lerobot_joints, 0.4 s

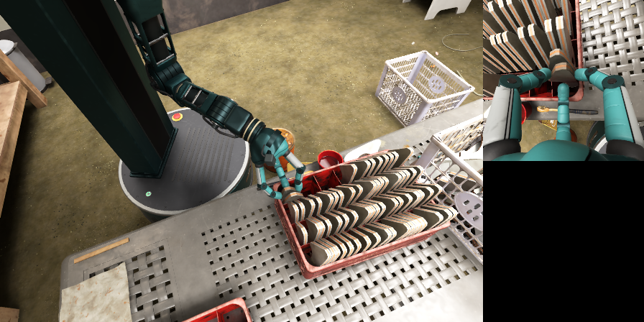R joints 39 -14 115 26 -30 133, 407 -248 118, 42 -45 -79, -85 11 -52, 27, tips 0 -30 153, 25 14 153, -5 3 144. Torso joints 294. Camera 396 -575 697, -16 56 -81, 99 13 -10
{"j1.pos": 38.9, "j2.pos": -13.6, "j3.pos": 115.2, "j4.pos": 26.1, "j5.pos": -30.2, "j6.pos": 133.2, "grip.pos": 18, "thumb_x.pos": 0.0, "thumb_y.pos": -30.2, "thumb_z.pos": 153.0, "index_x.pos": 24.9, "index_y.pos": 14.4, "index_z.pos": 152.5, "middle_x.pos": -5.1, "middle_y.pos": 2.9, "middle_z.pos": 144.1, "t1.pos": 294.3}

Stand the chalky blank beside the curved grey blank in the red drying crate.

{"j1.pos": 37.1, "j2.pos": -14.1, "j3.pos": 125.3, "j4.pos": 18.5, "j5.pos": -38.9, "j6.pos": 141.8, "grip.pos": 38, "thumb_x.pos": 0.0, "thumb_y.pos": -39.0, "thumb_z.pos": 152.6, "index_x.pos": 33.3, "index_y.pos": 19.4, "index_z.pos": 152.3, "middle_x.pos": -28.7, "middle_y.pos": 16.1, "middle_z.pos": 150.9, "t1.pos": 294.3}
